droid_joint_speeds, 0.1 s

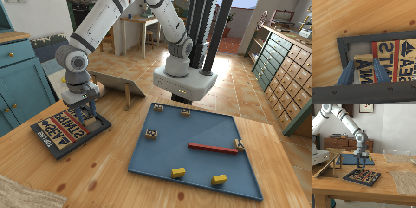R joints 5 42 90 0 48 -93, 652 -57 65, 0 0 -100, 100 -4 0, 41. Torso joints 422. Base. Camera 865 386 460, -68 -43 -59, -58 81 8

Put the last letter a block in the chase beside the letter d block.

[0.00, 0.12, 0.01, 0.00, -0.13, 0.00, 0.70, -0.001, 0.000, 0.000, 0.00]
